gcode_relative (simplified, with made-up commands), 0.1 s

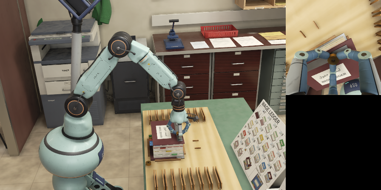R 459 -61 116, 1 0 -100, -87 -50 -1, 22, tips 0 -19 132, 16 9 132, -17 8 132. Base. Camera 296 -1515 1058, 0 90 -44, 100 -2 -5

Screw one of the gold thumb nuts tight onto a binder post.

G91 G1 X0.0 Y0.0 Z0.0 A0.1 B-0.2 C-6.5 S6.7
M100 (index) 0.4 1.1 1.3
M100 (middle) -1.3 -0.4 1.4
